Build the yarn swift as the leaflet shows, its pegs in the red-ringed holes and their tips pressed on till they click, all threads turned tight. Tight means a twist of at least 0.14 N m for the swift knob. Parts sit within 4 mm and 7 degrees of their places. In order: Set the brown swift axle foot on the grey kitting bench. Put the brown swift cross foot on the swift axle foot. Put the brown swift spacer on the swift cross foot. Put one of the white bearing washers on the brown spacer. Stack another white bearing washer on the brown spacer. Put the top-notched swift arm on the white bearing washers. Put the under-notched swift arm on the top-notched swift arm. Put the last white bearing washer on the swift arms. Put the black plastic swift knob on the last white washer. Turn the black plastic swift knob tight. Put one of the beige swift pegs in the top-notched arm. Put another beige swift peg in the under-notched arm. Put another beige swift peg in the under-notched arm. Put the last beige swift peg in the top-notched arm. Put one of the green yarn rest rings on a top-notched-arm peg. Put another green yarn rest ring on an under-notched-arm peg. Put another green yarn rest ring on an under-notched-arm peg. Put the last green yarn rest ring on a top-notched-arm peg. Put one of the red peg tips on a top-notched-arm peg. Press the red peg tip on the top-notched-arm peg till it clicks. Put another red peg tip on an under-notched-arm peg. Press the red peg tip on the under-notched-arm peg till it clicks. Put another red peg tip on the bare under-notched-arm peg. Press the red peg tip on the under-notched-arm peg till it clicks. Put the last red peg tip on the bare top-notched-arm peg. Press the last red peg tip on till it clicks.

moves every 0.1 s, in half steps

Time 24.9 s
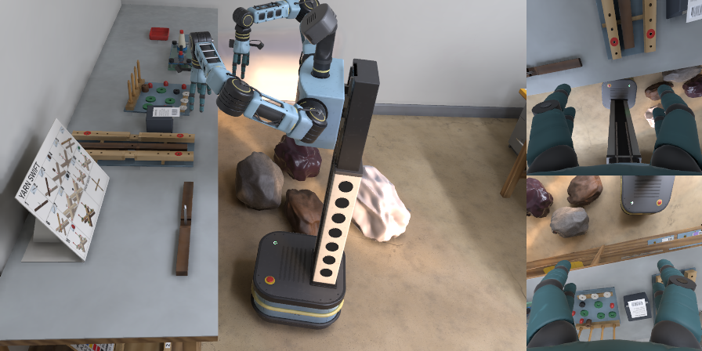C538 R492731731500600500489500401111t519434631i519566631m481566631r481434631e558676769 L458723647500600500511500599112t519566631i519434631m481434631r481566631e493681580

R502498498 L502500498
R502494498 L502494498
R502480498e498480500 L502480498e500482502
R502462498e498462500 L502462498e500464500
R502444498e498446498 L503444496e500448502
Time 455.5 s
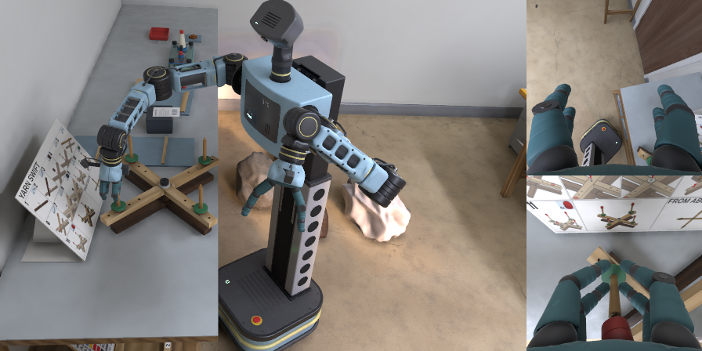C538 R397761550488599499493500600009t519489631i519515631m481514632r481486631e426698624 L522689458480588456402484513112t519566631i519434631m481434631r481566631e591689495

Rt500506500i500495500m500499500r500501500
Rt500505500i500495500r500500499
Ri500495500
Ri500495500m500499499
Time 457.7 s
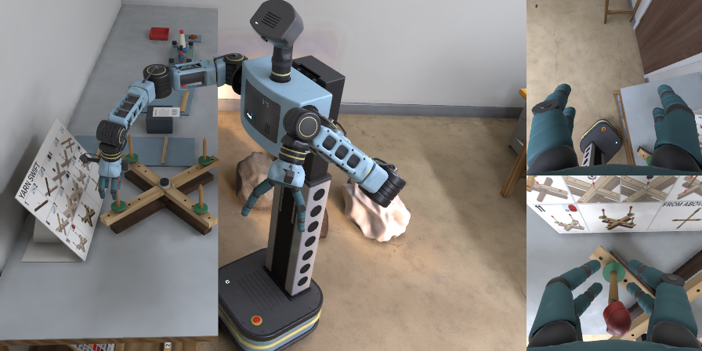C538 R397757550488599499493500600035t519474631i519526631m481526631r481474631e426696625 L522689458480588456402484513112t519566631i519434631m481434631r481566631e591688495

R499436504
R501404504
R501394504498502502500t500498500i500502500m500502500r500498500
R504414511489506506500
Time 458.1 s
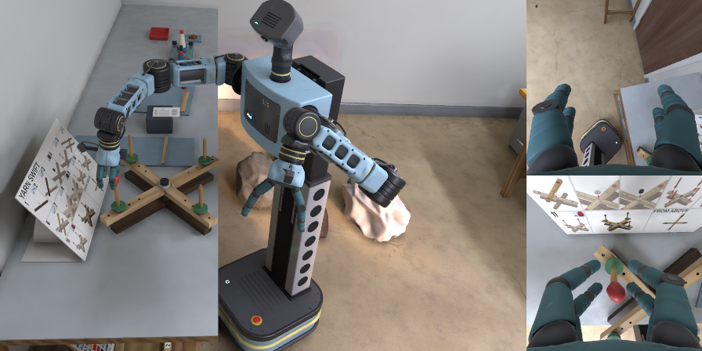C538 R397744550487599499494500600036t519474631i519526631m481526631r481474631e425690625 L522689458480588456402484513112t519566631i519434631m481434631r481566631e591689495

R505444517480514510500r500498500
R508470522473520515500
R507484526468524518500
R509488526464526519500
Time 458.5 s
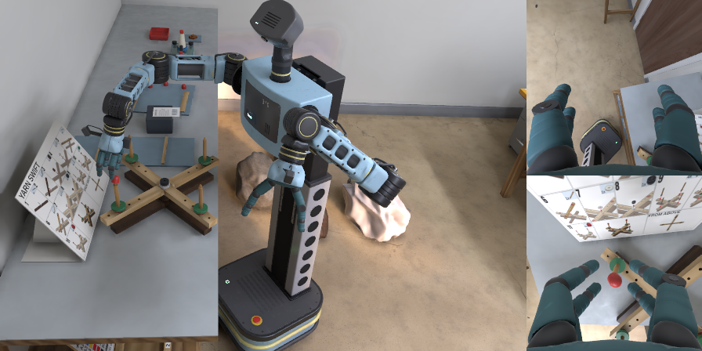C538 R398736553479597487503514599039t519472631i519528631m481528631r481472631e422688636 L522689458480588457402484513112t519566631i519434631m481434631r481566631e591688495

R509490526464526519500
R509492524464526519500
R509492524466524518500
R508498520471520515500
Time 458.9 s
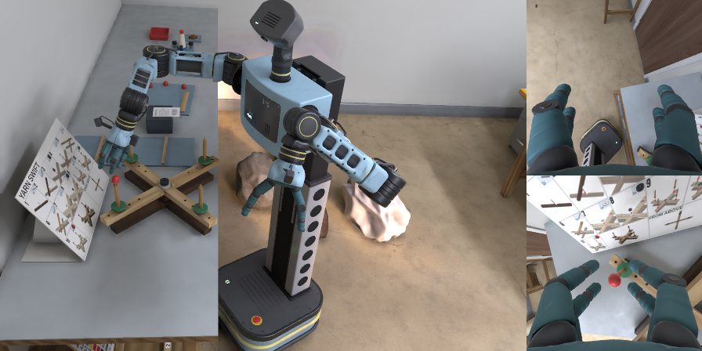C538 R399735556464589472514535593039t519472631i519528631m481528631r481472631e420689648 L522689458479588457402484513112t519566631i519434631m481434631r481566631e591689495

R507502516480514510500
R504504511487508506500
hold
hold
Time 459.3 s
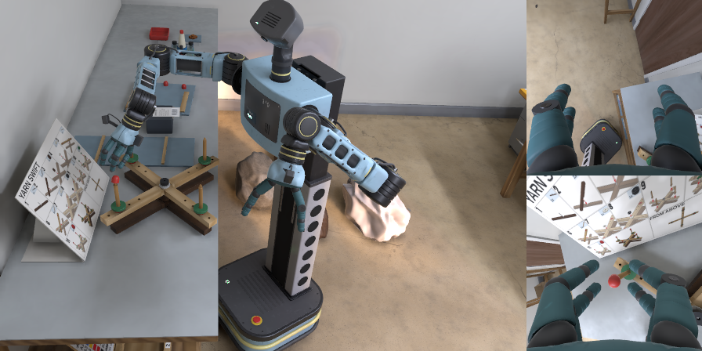C538 R399735558458584466518544588039t519472631i519528631m481528631r481472631e420690653 L522689458480588456402484513112t519566631i519434631m481434631r481566631e591688495

hold
hold
R499512496
R498524491
R496532487
